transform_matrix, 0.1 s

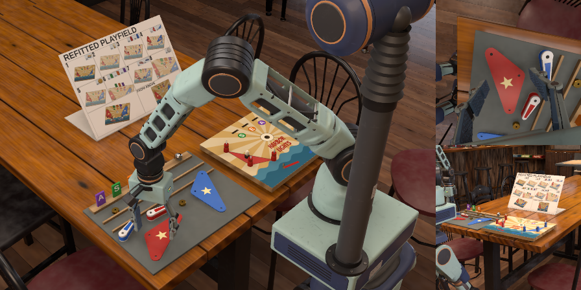R 411 254 54, 0 0 -100, 90 43 0, 86. Base. Camera -446 907 1154, 55 -57 -61, -72 -69 0
matrix: -0.432 0.902 0.002 0.411 0.902 0.432 0.001 0.254 0.000 0.002 -1.000 0.054; gripper: 0.086
base: 0.000 0.000 0.000

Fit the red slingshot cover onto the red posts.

matrix: -0.432 0.902 0.002 0.411 0.902 0.432 0.002 0.254 0.001 0.003 -1.000 0.036
